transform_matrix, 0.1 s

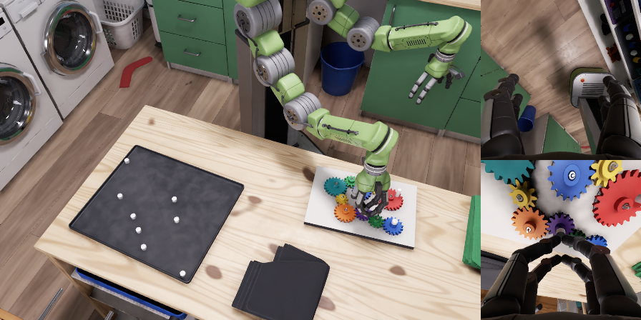R 652 -175 77, 23 -11 -97, 45 89 0, 0, tips 18 -7 145, 18 9 146, -18 7 146, -18 -6 146. L 399 350 96, 0 0 -100, 0 -100 0, 126, tips 18 74 147, 18 -74 147, -18 -74 147, -18 74 147. Base. Camera 1037 -808 1148, -55 30 -78, 52 85 -4
right matrix: -0.864 0.451 0.225 0.652 0.436 0.893 -0.113 -0.175 -0.252 0.000 -0.968 0.077; gripper: 0.000; thumb: 0.018 -0.007 0.145; index: 0.018 0.009 0.146; middle: -0.018 0.007 0.146; ring: -0.018 -0.006 0.146
left matrix: 1.000 -0.001 -0.003 0.399 -0.001 -1.000 0.001 0.350 -0.003 -0.001 -1.000 0.096; gripper: 0.126; thumb: 0.018 0.074 0.147; index: 0.018 -0.074 0.147; middle: -0.018 -0.074 0.147; ring: -0.018 0.074 0.147
base: 0.000 0.000 0.000

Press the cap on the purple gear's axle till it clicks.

right matrix: -0.860 0.455 0.231 0.649 0.439 0.891 -0.119 -0.186 -0.260 -0.001 -0.966 0.096; gripper: 0.020; thumb: 0.018 -0.019 0.146; index: 0.018 0.019 0.146; middle: -0.018 0.019 0.146; ring: -0.018 -0.019 0.146
left matrix: 1.000 -0.001 -0.002 0.398 -0.001 -1.000 0.000 0.350 -0.002 0.000 -1.000 0.097
